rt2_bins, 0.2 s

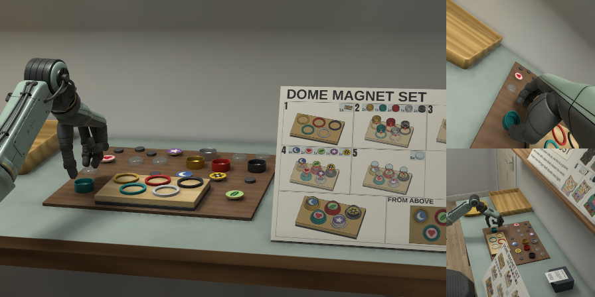R 507 -18 67, 0 1 -100, 100 -9 0, 51, tips 20 21 149, 31 91 150, 8 91 150, -13 48 80. Base. Camera -882 -771 622, 90 28 -32, 28 -96 -3

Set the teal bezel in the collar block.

0 128 128 120 128 129 128 141 128 128 128 128 128 128 128 128 128 128 128 128 128 128 128
